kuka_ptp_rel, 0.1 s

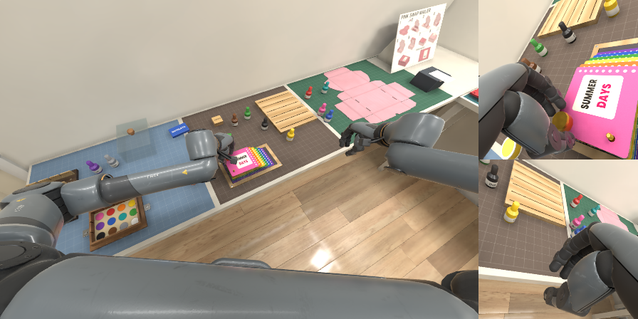R joints 42 101 -71 127 43 -34 64, 520 -335 154, 0 1 -100, 100 7 0, 21, tips 17 28 123, 25 66 125, 6 66 124, -13 40 67. L joints 29 51 -61 122 16 -67 63, 508 79 84, 2 -1 -100, -97 25 -2, 33, tips 17 -22 124, 26 -72 125, 6 -71 124, -13 -40 66. Torso joints 697. Base. Head 4 56. Camera 121 5 640, 56 4 -83, 7 -100 0

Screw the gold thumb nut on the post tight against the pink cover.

R: PTP_REL {A1 0.08, A2 0.09, A3 0.04, A4 0.14, A5 0.09, A6 -0.11, A7 -0.01}
R: GRIP(21.3)
L: PTP_REL {A1 0.25, A2 -2.60, A3 -0.14, A4 -1.11, A5 -1.63, A6 -5.49, A7 5.15}
L: GRIP(13.8)
L: SET_thumb({thumb_x 0.0, thumb_y -4.2, thumb_z 0.0})
L: SET_index({index_x 0.0, index_y 5.0, index_z 0.0})
L: SET_middle({middle_x 0.0, middle_y 6.0, middle_z 0.0})
